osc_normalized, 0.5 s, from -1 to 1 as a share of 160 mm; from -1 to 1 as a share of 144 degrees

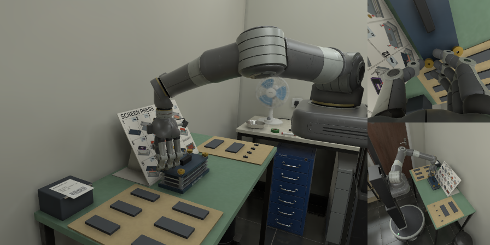R 577 203 98, 0 0 -100, -87 49 0, 20, tips 0 -22 176, 30 18 177, 0 21 178, -30 16 177. Base. Camera 89 968 481, 46 -85 -24, -88 -48 2

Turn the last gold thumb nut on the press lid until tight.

[0.002, 0.005, 0.013, 0.001, 0.003, 0.302, 0.64, 0.000, -0.068, 0.014, 0.000, 0.029, -0.001, 0.000, 0.066, 0.010, 0.000, 0.026, 0.000, 0.000, 0.000, 0.000]
